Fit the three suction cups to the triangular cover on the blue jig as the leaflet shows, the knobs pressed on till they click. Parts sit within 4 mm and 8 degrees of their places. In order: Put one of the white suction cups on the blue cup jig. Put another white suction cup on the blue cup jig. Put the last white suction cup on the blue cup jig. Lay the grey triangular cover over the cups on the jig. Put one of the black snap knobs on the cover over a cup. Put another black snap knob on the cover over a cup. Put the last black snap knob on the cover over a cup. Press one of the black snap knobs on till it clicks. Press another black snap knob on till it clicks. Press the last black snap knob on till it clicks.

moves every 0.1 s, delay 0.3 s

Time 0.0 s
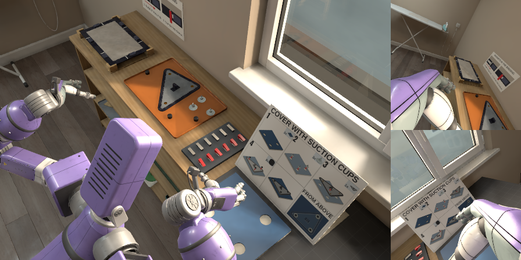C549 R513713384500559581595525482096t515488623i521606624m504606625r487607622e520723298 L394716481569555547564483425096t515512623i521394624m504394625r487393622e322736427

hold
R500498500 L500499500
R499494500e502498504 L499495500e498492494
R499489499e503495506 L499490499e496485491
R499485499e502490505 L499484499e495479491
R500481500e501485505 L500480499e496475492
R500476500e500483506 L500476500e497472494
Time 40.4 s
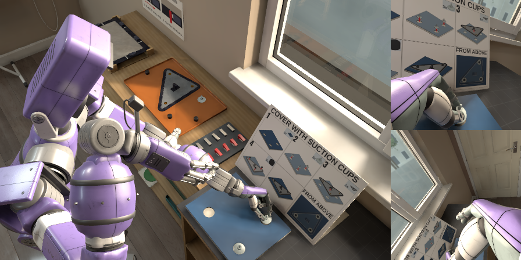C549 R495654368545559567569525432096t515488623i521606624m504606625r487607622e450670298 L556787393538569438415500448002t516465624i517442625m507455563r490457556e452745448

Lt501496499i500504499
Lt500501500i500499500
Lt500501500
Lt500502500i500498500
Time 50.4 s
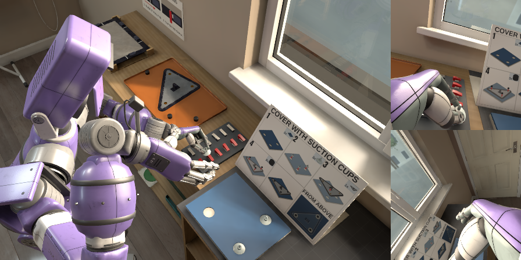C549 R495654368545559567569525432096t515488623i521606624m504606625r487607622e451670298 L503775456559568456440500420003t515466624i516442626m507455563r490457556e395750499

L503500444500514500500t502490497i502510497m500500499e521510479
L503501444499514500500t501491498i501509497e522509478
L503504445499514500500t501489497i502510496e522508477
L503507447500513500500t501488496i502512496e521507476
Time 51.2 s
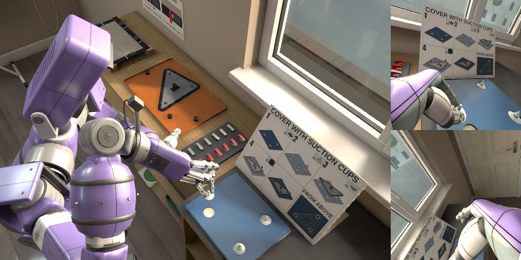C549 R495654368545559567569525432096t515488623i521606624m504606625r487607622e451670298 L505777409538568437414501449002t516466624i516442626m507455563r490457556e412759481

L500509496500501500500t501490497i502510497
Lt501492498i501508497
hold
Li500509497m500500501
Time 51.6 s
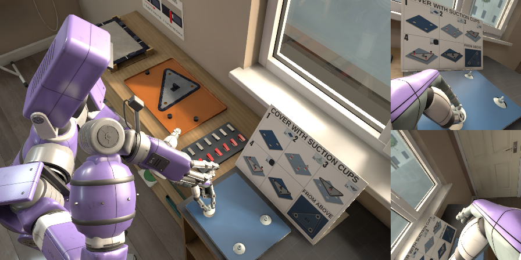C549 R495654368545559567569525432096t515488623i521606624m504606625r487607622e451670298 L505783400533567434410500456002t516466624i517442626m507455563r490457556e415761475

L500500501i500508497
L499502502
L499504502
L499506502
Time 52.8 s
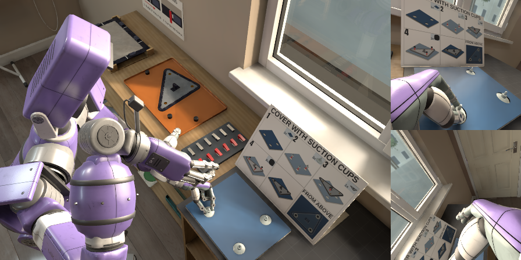C549 R495654368545559567569525432096t515488623i521606624m504606625r487607622e450670298 L505788400533568434410501456003t516466625i516442625m507455564r490457556e413761474

Lt500502500i500498500
Lt500502500i500498500
Lt499504500i499496500
hold
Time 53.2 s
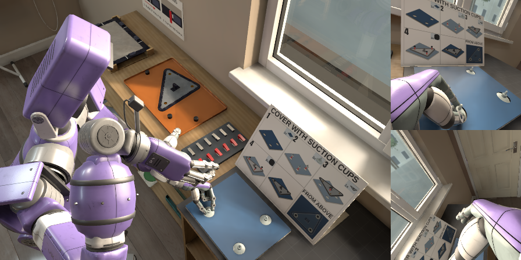C549 R495654368545559567569525432096t515488623i521606624m504606625r487607622e450670298 L505788400533568434410501456005t516468625i516440626m507455564r490457556e413761474

hold
Lt500499500m500502503r500502504
Lm500502504r500503506
Lm500502505r500503507
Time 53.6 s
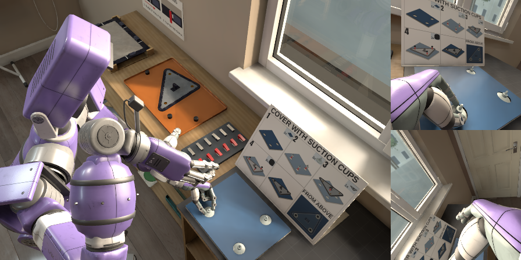C549 R495654368545559567569525432096t515488623i521606624m504606625r487607622e450670298 L505788401533568434410501456011t516472625i515437626m507455564r490457556e413761474

Lm500500506r500501506
Lm500499505
Lt499500500
L500499500m499500502r500500501
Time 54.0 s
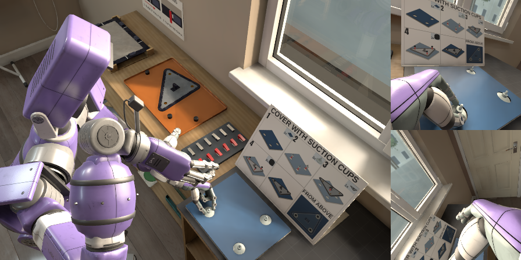C549 R495654368545559567569525432096t515488623i521606624m504606625r487607622e450670298 L505788401533568434410501456009t516471625i515436626m507458568r490460562e413761474

L500491501m499500502r500500501
L500481505500499500500t500502500i500498500e505497507
L500474517500495500500t500507500i500493500e502496512
L499472529500490500500t500509500i500491500e495496514
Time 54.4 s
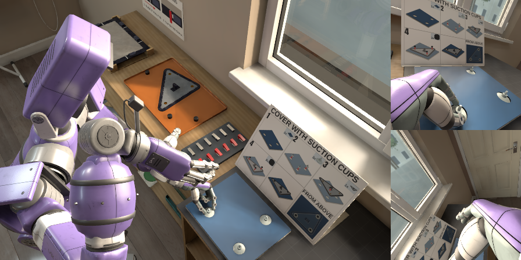C549 R495654368545559567569525432096t515488623i521606624m504606625r487607622e450670298 L505788401533568434410500456009t515470625i515436626m506457572r490460565e413761474

L498477542500486500500
L498484551500484500500
L497493556500482500500e479496517
L496497556500482500500e478495516
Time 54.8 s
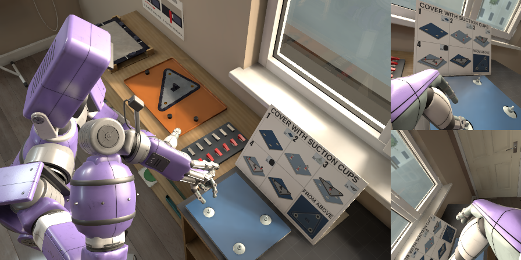C549 R495654368545559567569525432096t515488623i521606624m504606625r487607622e451670298 L505777409539568438415501447020t515477625i515429626m506457574r490460566e413760478

L495499556500481500500e477495514
L494500558500480500500e477495512
L493501558500480500500e478495511
L492501557500481500500e479495509
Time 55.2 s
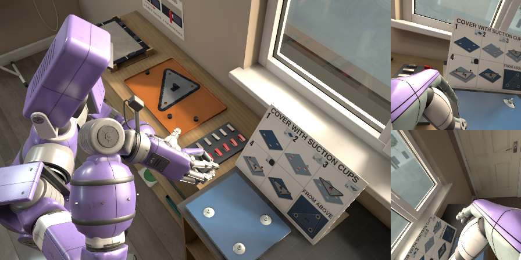C549 R495654368545559567569525432096t515488623i521606624m504606625r487607622e450670298 L504774433553568449431500428023t515479625i515427626m506457574r490460566e404758485

L490501555500481500500e481495508
L489501555501481500500e482495507
L488500554501481500500e483495505
L487500556500480500500e484494505
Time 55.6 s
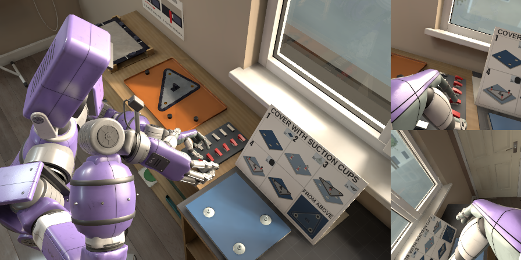C549 R495654368545559567569525432096t515488623i521606624m504606625r487607622e450670298 L501774458565567465454500411023t515479625i515427626m506457574r490460566e395756490

L485500556500480500500e485495504
L485500555500480500500e487496503
L483501554501480500500e488496502
L482501553501480500500e489497501
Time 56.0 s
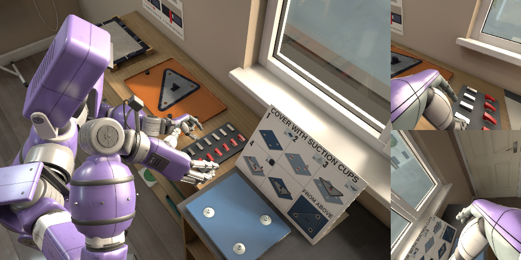C549 R495654368545559567569525432096t515488623i521606624m504606625r487607622e450670298 L495774481572567484479500402023t515479625i515427626m506457574r490460566e388753493

L480501553500480500500e490497500
L479500551500481500500e492498500
L478500551501481500500e493498500
L476500552501481500500e494499500
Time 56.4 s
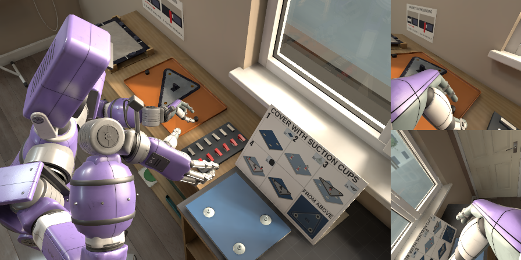C549 R495654368545559567569525432096t515488623i521606624m504606625r487607622e450670298 L488774505574567506508500400023t515479625i515427626m506457574r490460566e382751495

L475500551500481500500e496498500
L474501549500481500500e497498501
L473502548500481500500e499499501
L472504547500481501500e500500501
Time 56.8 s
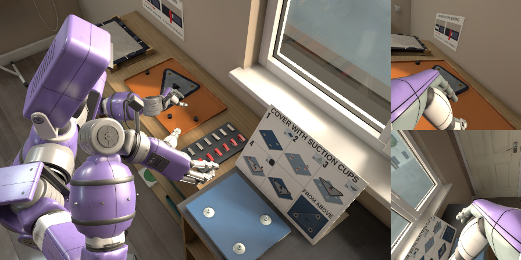C549 R495654368545559567569525432096t515488623i521606624m504606625r487607622e451670298 L478774527570567525534500406023t515479625i515427626m506457574r490460566e379750495

L473505543500483500500e501500500
L478505534501487500500e501500500
L484507524501490500500e501500500
L490507515500493500500
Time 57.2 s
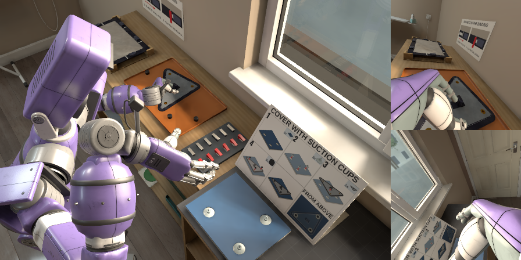C549 R495654368545559567569525432096t515488623i521606624m504606625r487607622e451670298 L466775548560567542558500418023t515479625i515427626m506457574r490460566e377749495

L495504507
hold
hold
hold
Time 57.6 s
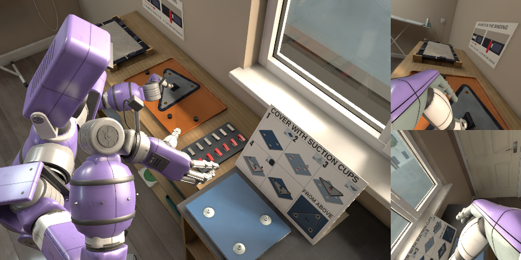C549 R495654368545559567569525432096t515488623i521606624m504606625r487607622e450670298 L459778557555567550568500426023t515479625i515427626m506457574r490460566e378749495

L504504502
L507509504
L510514507
L511516509501500501500
L512517510
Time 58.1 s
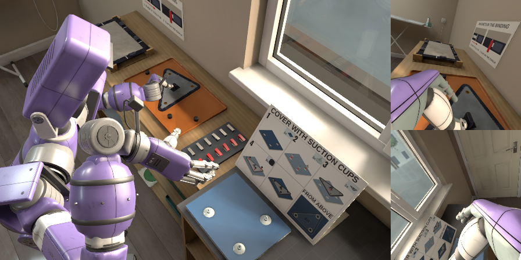C549 R495654368545559567569525432096t515488623i521606624m504606625r487607622e450670298 L460779558555567550568500426023t515479625i515427626m506457574r490460566e378749495

L511516510
L509512508
L506508505
L503504502
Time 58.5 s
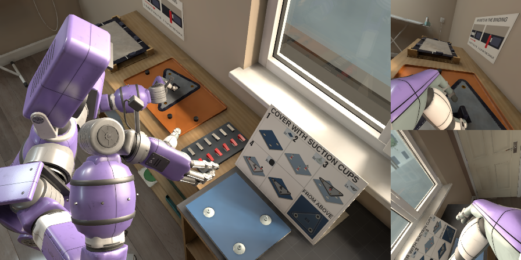C549 R495654368545559567569525432096t515488623i521606624m504606625r487607622e450670298 L464786562554567551568501426023t515479625i515427626m506457574r490460566e384751495

hold
hold
Lt500495500i500504500
Lt500493500i500506500
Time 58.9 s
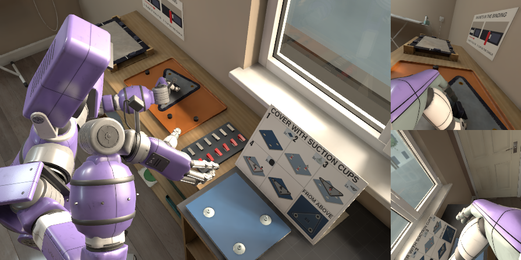C549 R495654368545559567569525432096t515488623i521606624m504606625r487607622e450670298 L467789563554567551568501426023t515479625i515427626m506457574r490460566e388752495

Lt500493500i500506500
Lt500494500i500506500
Lt500495500i500506500
Lt500498500i500507500
Lt500497499i500504499r500500499
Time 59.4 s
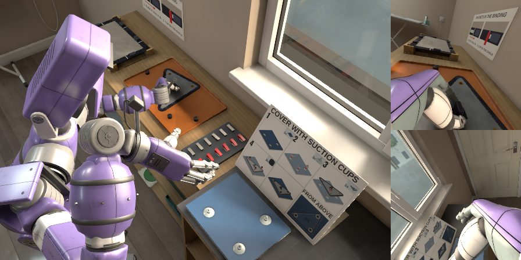C549 R495654368545559567569525432096t515488623i521606624m504606625r487607622e450670298 L467789563554567551568501426014t515473625i515432626m506457574r490460566e388752495

Lm500500498r500500498
hold
Lm500500497r500500498
hold
hold
